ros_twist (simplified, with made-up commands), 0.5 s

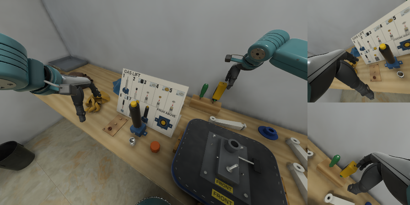R 615 -381 1047, 0 1 -100, 89 -46 -1, 60, tips 15 8 125, 23 84 126, 6 84 125. L 416 225 1081, 0 0 -100, -100 0 0, 96, tips 15 12 123, 21 -106 124, 4 -106 125. Base. Camera 162 1 1337, 72 1 -69, 1 -100 0

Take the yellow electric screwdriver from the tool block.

right_twist: {linear: {x: 0.098, y: -0.030, z: -0.027}, angular: {x: 0.00, y: 0.00, z: -0.10}}
right_gripper: {position: 0.054}
right_thumb: {thumb_x: 0.000, thumb_y: 0.007, thumb_z: 0.000}
right_index: {index_x: 0.000, index_y: -0.001, index_z: 0.000}
right_middle: {middle_x: 0.000, middle_y: -0.006, middle_z: 0.000}
left_twist: {linear: {x: 0.000, y: 0.000, z: 0.000}, angular: {x: 0.00, y: 0.00, z: 0.00}}
left_gripper: {position: 0.096}
left_thumb: {thumb_x: 0.000, thumb_y: 0.000, thumb_z: 0.000}
left_index: {index_x: 0.000, index_y: 0.000, index_z: 0.000}
left_middle: {middle_x: 0.000, middle_y: 0.000, middle_z: 0.000}
cmd_vel: {linear: {x: 0.000, y: 0.000}, angular: {z: 0.000}}
